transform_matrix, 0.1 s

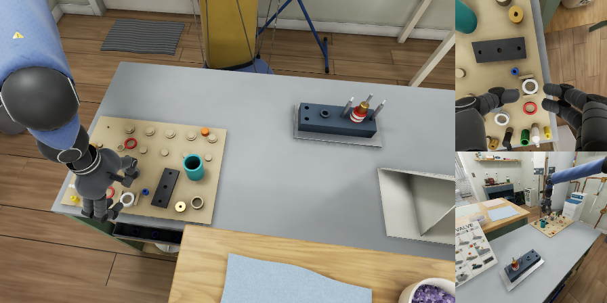R 916 -570 62, 1 0 -100, 79 -61 1, 38, tips 0 -31 158, 15 29 160, -15 30 160. Base. Camera 1214 -357 704, -47 11 -88, 26 96 -2
matrix: 0.614 0.789 0.010 0.916 0.789 -0.614 0.003 -0.570 0.008 0.006 -1.000 0.062; gripper: 0.038; thumb: 0.000 -0.031 0.158; index: 0.015 0.029 0.160; middle: -0.015 0.030 0.160
base: 0.000 0.000 0.000

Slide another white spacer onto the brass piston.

matrix: 0.614 0.789 0.009 0.916 0.789 -0.614 0.003 -0.571 0.008 0.005 -1.000 0.056; middle: -0.015 0.029 0.160
